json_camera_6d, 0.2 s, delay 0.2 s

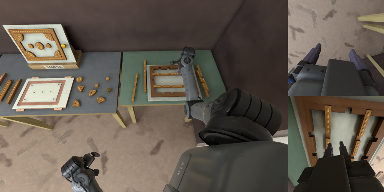R 289 -182 911, 5 43 90, 29 86 -43, 24. L -319 409 703, 0 44 90, 54 -76 37, 94. Base. Head -58 64. Camera 1638, 0 -44 -90
{"right": {"position": [0.289, -0.182, 0.911], "rotation": [0.954, -0.288, 0.081, 0.294, 0.856, -0.425], "gripper": 0.024}, "left": {"position": [-0.319, 0.409, 0.703], "rotation": [-0.844, -0.481, 0.236, 0.536, -0.758, 0.371], "gripper": 0.094}, "base": [0.000, 0.000, 0.000], "head": [-1.005, 1.116]}

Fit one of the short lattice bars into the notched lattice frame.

{"right": {"position": [0.335, -0.152, 0.896], "rotation": [0.816, -0.560, 0.143, 0.569, 0.736, -0.368], "gripper": 0.024}, "left": {"position": [-0.319, 0.409, 0.702], "rotation": [-0.844, -0.481, 0.235, 0.536, -0.758, 0.371], "gripper": 0.094}, "base": [0.000, 0.000, 0.000], "head": [-1.005, 1.116]}
